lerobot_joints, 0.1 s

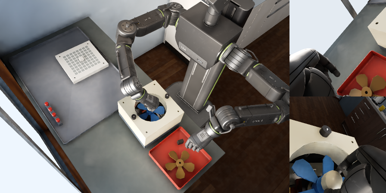R joints 97 11 -99 70 135 -75 -78, 481 61 135, 0 -1 -100, -64 77 0, 17, tips 14 18 104, 13 58 105, 6 38 53, -9 36 47, -18 35 43. L joints 131 77 -122 113 88 -59 23, 503 329 206, 0 0 -100, -97 25 0, 24, tips 12 -14 104, 12 -65 105, 6 -37 62, -8 -34 55, -18 -33 50. Torso joints 625. Base. Camera 920 417 1138, -39 -36 -85, -73 68 5
{"right_j1.pos": 96.6, "right_j2.pos": 10.7, "right_j3.pos": -99.1, "right_j4.pos": 70.4, "right_j5.pos": 134.8, "right_j6.pos": -74.8, "right_j7.pos": -77.6, "right_grip.pos": 21, "right_thumb_x.pos": 14.1, "right_thumb_y.pos": 18.4, "right_thumb_z.pos": 104.4, "right_index_x.pos": 13.2, "right_index_y.pos": 57.8, "right_index_z.pos": 105.0, "right_middle_x.pos": 5.6, "right_middle_y.pos": 37.6, "right_middle_z.pos": 52.7, "right_ring_x.pos": -8.7, "right_ring_y.pos": 35.8, "right_ring_z.pos": 46.6, "right_little_x.pos": -18.4, "right_little_y.pos": 35.1, "right_little_z.pos": 42.6, "left_j1.pos": 131.3, "left_j2.pos": 76.5, "left_j3.pos": -121.9, "left_j4.pos": 112.7, "left_j5.pos": 87.9, "left_j6.pos": -59.4, "left_j7.pos": 22.5, "left_grip.pos": 30, "left_thumb_x.pos": 12.4, "left_thumb_y.pos": -14.0, "left_thumb_z.pos": 104.3, "left_index_x.pos": 12.4, "left_index_y.pos": -64.6, "left_index_z.pos": 105.3, "left_middle_x.pos": 5.6, "left_middle_y.pos": -36.6, "left_middle_z.pos": 61.8, "left_ring_x.pos": -7.9, "left_ring_y.pos": -34.1, "left_ring_z.pos": 55.0, "left_little_x.pos": -17.6, "left_little_y.pos": -33.2, "left_little_z.pos": 50.0, "t1.pos": 624.8, "forward.pos": 0.0, "left.pos": 0.0, "turn_left.pos": 0.0}

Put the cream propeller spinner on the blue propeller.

{"right_j1.pos": 96.3, "right_j2.pos": 10.4, "right_j3.pos": -99.2, "right_j4.pos": 70.2, "right_j5.pos": 134.7, "right_j6.pos": -74.6, "right_j7.pos": -77.7, "right_grip.pos": 2, "right_thumb_x.pos": 15.7, "right_thumb_y.pos": 33.5, "right_thumb_z.pos": 101.0, "right_index_x.pos": 14.9, "right_index_y.pos": 43.4, "right_index_z.pos": 101.0, "right_middle_x.pos": 5.6, "right_middle_y.pos": 37.6, "right_middle_z.pos": 52.6, "right_ring_x.pos": -8.8, "right_ring_y.pos": 36.0, "right_ring_z.pos": 46.3, "right_little_x.pos": -18.1, "right_little_y.pos": 35.1, "right_little_z.pos": 42.6, "left_j1.pos": 131.3, "left_j2.pos": 76.5, "left_j3.pos": -121.9, "left_j4.pos": 112.7, "left_j5.pos": 87.9, "left_j6.pos": -59.4, "left_j7.pos": 22.5, "left_grip.pos": 30, "left_thumb_x.pos": 12.5, "left_thumb_y.pos": -13.5, "left_thumb_z.pos": 104.3, "left_index_x.pos": 12.5, "left_index_y.pos": -65.2, "left_index_z.pos": 105.3, "left_middle_x.pos": 5.6, "left_middle_y.pos": -36.6, "left_middle_z.pos": 61.9, "left_ring_x.pos": -8.0, "left_ring_y.pos": -34.0, "left_ring_z.pos": 55.1, "left_little_x.pos": -17.4, "left_little_y.pos": -33.2, "left_little_z.pos": 50.1, "t1.pos": 624.8, "forward.pos": -0.1, "left.pos": 0.1, "turn_left.pos": 0.0}
